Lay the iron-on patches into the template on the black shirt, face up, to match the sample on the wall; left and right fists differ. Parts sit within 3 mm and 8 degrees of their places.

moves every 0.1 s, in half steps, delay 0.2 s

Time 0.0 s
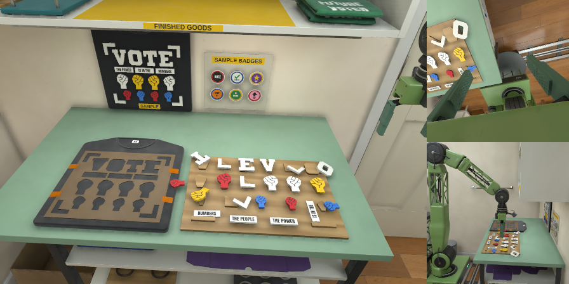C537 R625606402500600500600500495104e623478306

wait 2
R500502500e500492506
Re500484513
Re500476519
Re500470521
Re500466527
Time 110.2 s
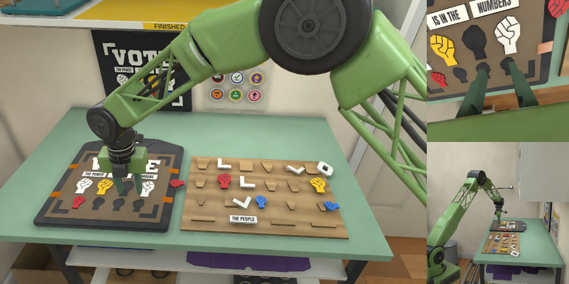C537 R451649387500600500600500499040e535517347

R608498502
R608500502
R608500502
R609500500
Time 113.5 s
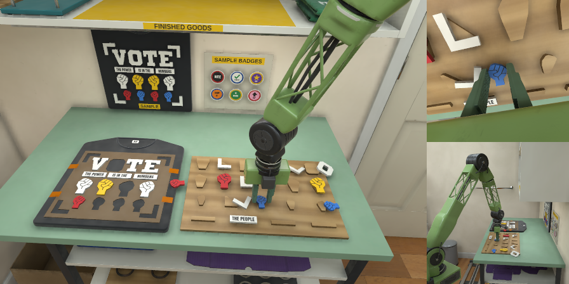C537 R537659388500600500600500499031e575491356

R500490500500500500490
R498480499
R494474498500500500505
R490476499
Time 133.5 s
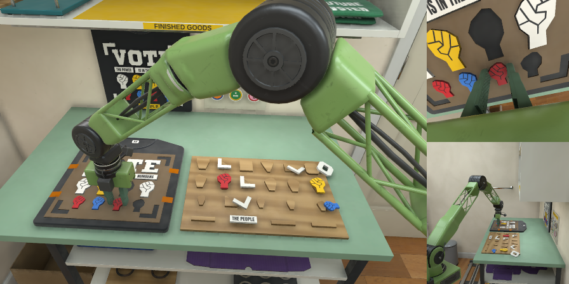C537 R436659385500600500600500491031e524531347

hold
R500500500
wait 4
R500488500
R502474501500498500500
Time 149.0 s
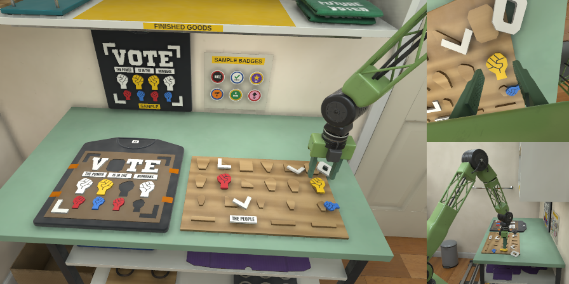C537 R582651406500600500600500491053e625489361

hold
R500514500
R502526501
R501532503
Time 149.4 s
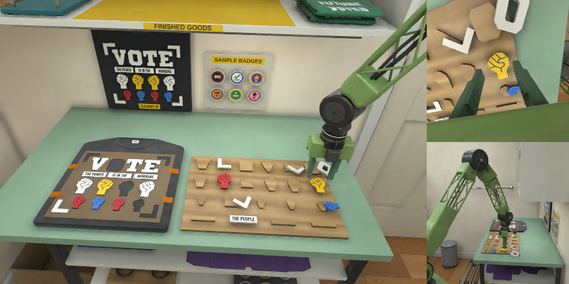C537 R582652406500600500600500491053e624490362

R500526500
R500520500
R500514500
R500508500
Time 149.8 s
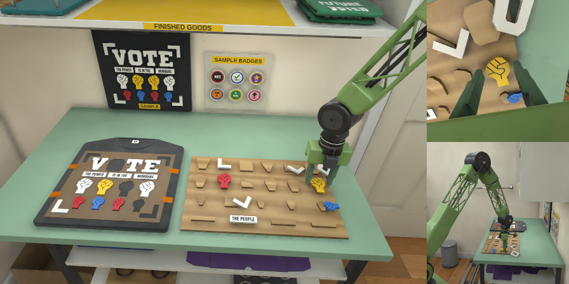C537 R583658406500600500600500491053e621493365

hold
hold
R500500500500500500489
hold
hold
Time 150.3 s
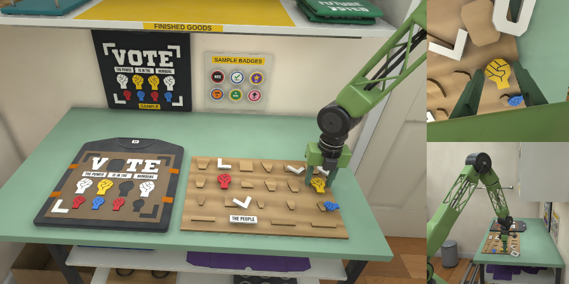C537 R583659406500600500600500491053e621494366

hold
R500494500
R500484500
R497476501
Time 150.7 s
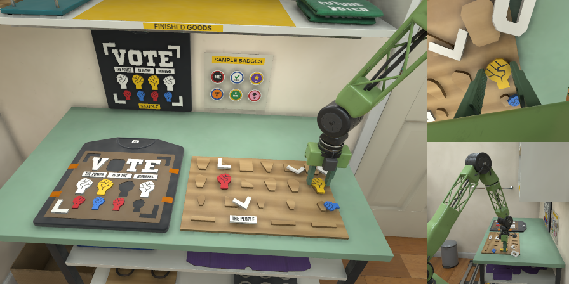C537 R583659406500600500600500491043e621494365

R492474500
R490480499
hold
hold
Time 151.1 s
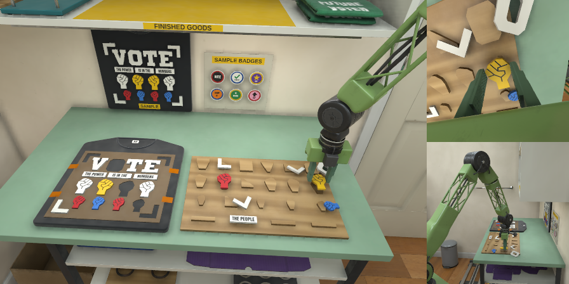C537 R581654406500600500600500491043e623491363

R500500500
hold
hold
R489496501
R475490500
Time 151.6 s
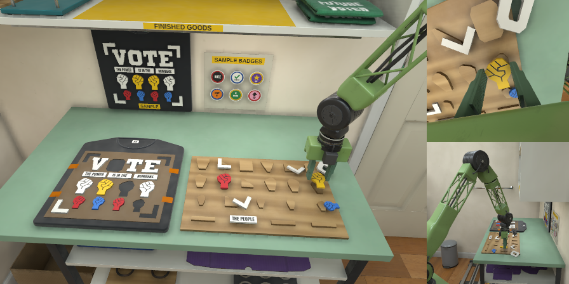C537 R581653406500600500600500491043e623491362

R453486498
R434486498
R411488497
R396490497
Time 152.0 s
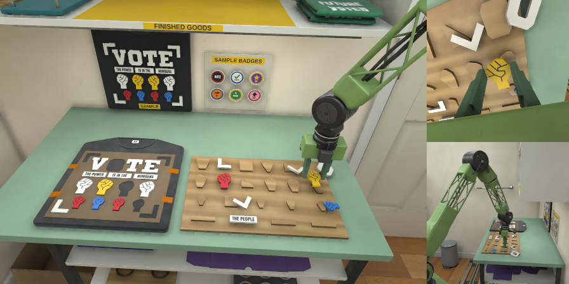C537 R576651406500600500600500491043e621491361

R390494495
R390496495
R388498496
R388500496
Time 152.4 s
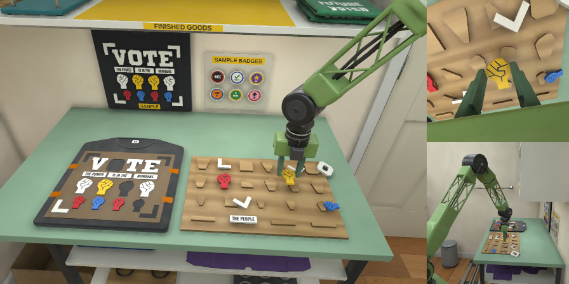C537 R552649405500600500600500491043e607497358

R388502496
R390500495
R390500497
R390500497
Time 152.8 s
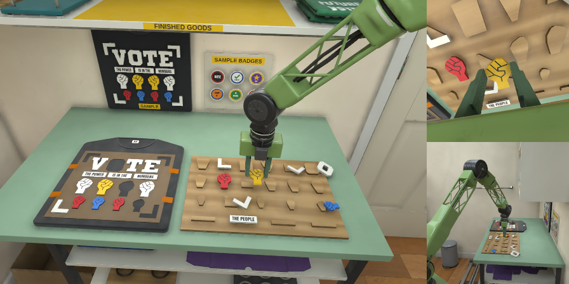C537 R528649404501600500600499491043e594506357

R388502496
R390500497
R390500497
R390500495
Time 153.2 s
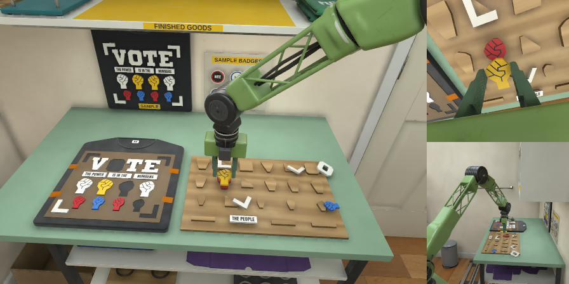C537 R507649403501600500600499491043e585514356

R388502496
R388502496
R390502497
R390502497
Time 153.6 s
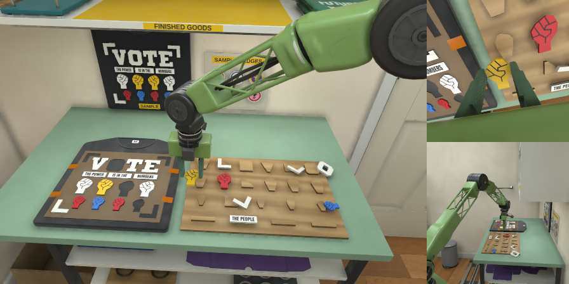C537 R483648402501600500600499491043e571527355

R390506497
R392510498
R401518496
R415522498
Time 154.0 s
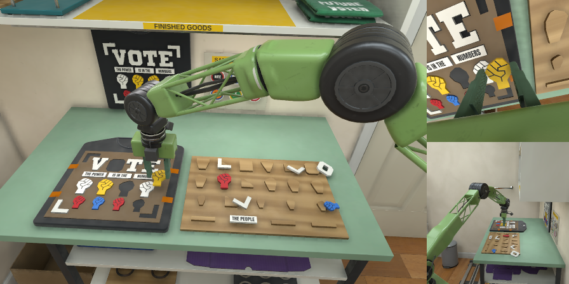C537 R460649402501600500600499491043e557546355

R435526499
R454524498
R473518500
R485512502
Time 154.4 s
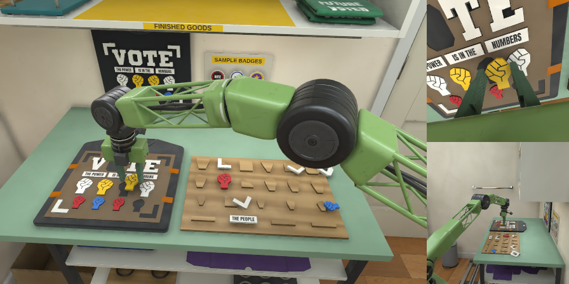C537 R442653401501600500600499491043e545569355

R494504500
hold
R500500500
hold
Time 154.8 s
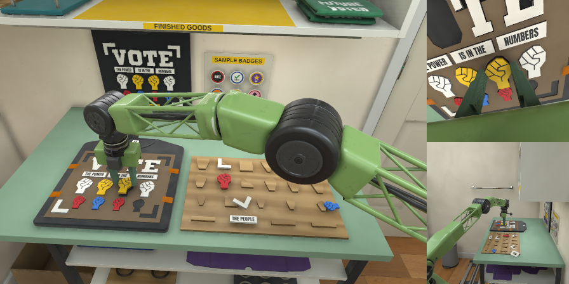C537 R437656401500600500600500491043e542577355

hold
hold
R500504500
R500510500
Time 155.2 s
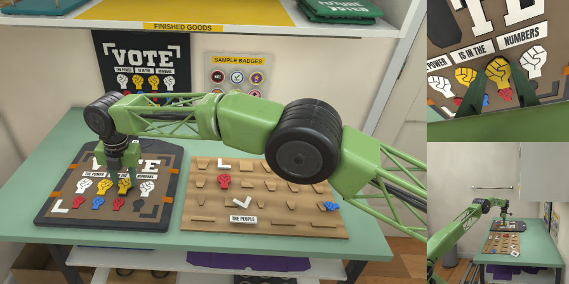C537 R437656401500600500600500491043e542577355

R500512500
R500510500
R500506500
R500504500
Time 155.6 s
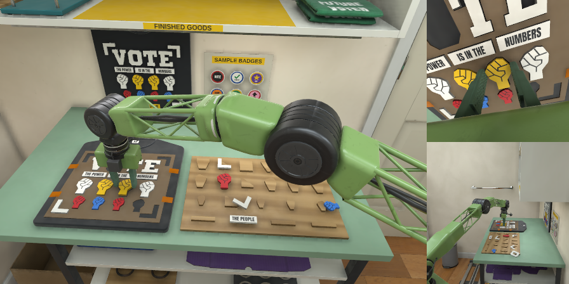C537 R437658401500600500600500491043e542578355

R500502500
hold
hold
hold
R500500500500500500504
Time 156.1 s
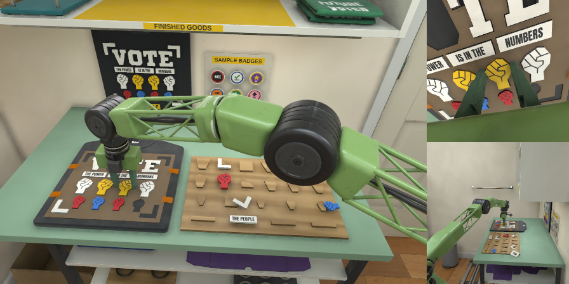C537 R437658401500600500600500491043e542578355

hold
hold
R500500500
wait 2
R500488500
R502476501
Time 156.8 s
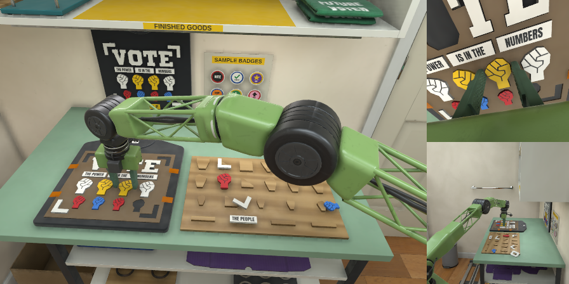C537 R437658401500600500600500491047e542578355

R512466502500502500500
R524468503499506502504
R544470505497510503500
R566474510497512503500
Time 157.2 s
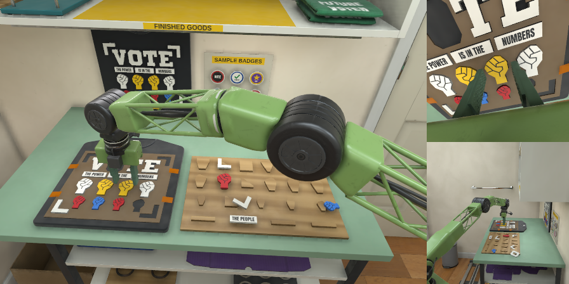C537 R439653401500600500599500490047e543575355

R588482513497514503500
R602488515495514503500
R610492517495514503500
R610498517496514501500
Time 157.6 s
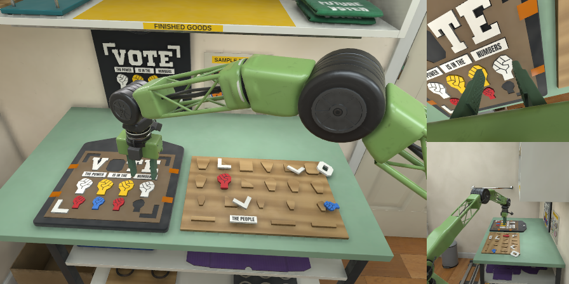C537 R457649404497600497598503479051e557548357

R610498516496514501500
R610498517496514501500
R612498518496514501500
R610500517496514501500
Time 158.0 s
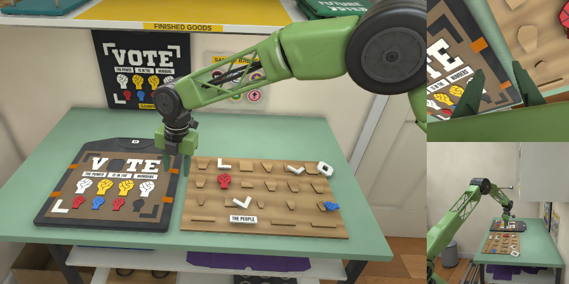C537 R481648407495600495595504469051e572530360

R608500517496514501500
R608498517495514503500
R610498517495514503500
R612500518496514501500
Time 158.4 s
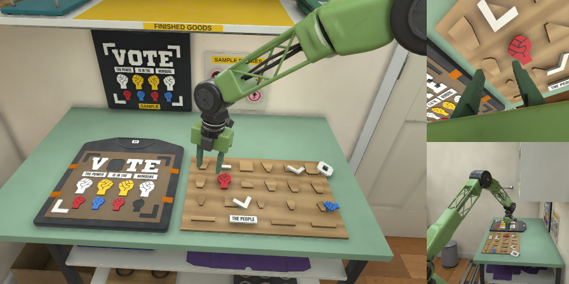C537 R504648411492599492591504459051e586517363

R610500517496514501500
R608498517496514501500
R610498517494514500500
R610500516494514500500
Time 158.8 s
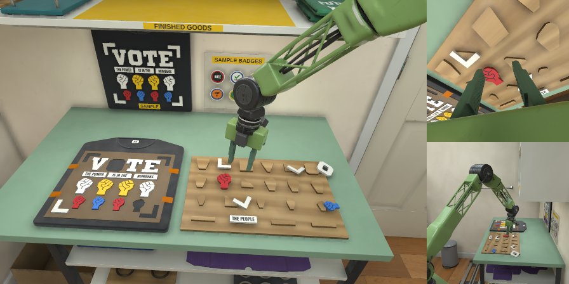C537 R528648415489599490586504449051e600507367

R610504517496514501500
R606508516496514501500
R596514515494514500500
R584518512494512500500
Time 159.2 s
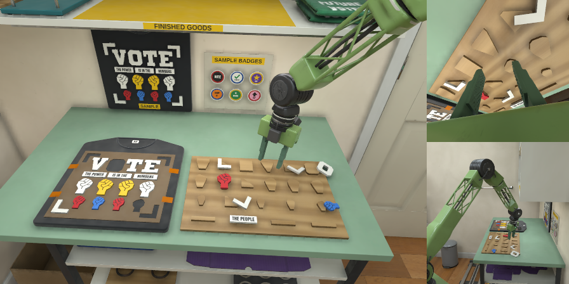C537 R551649418487598488580503440051e614501371

R562520509496512499500
R544518507496510499500
R526514504496508499500
R516510503
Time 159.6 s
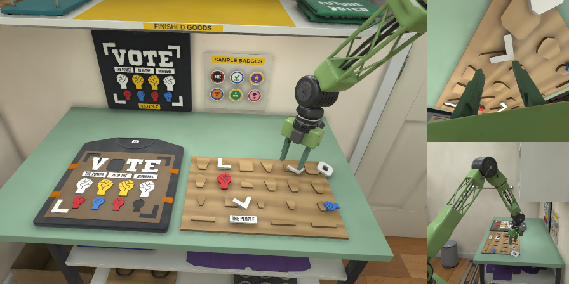C537 R566653420486598485575501433051e621500376

R506506500500502500500
R502502501
hold
hold
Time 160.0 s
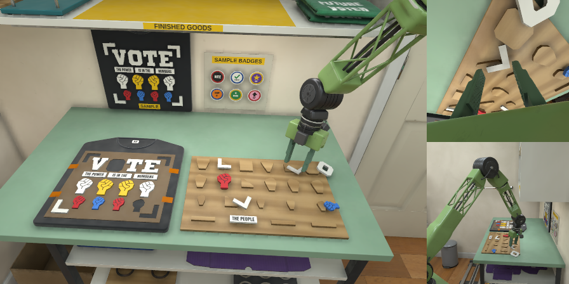C537 R568654421485598485573500432051e621500377

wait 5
R498506499
R497514497497500501500
R497516497
R499514497
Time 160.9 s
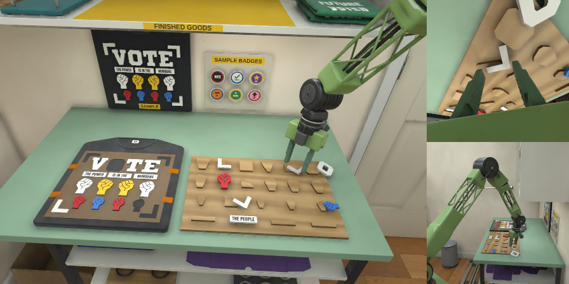C537 R567656421485598484573500432051e621501377

R499510497
R499508497
hold
hold
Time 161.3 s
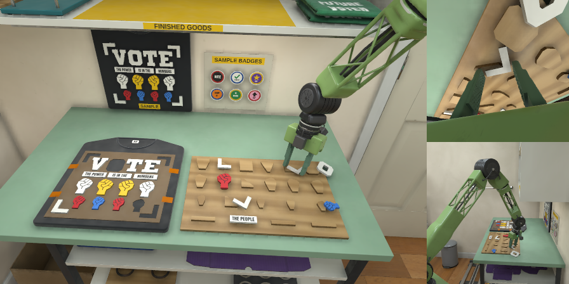C537 R567658420485597484573500432051e620502379

R499500502500500500492
hold
hold
hold
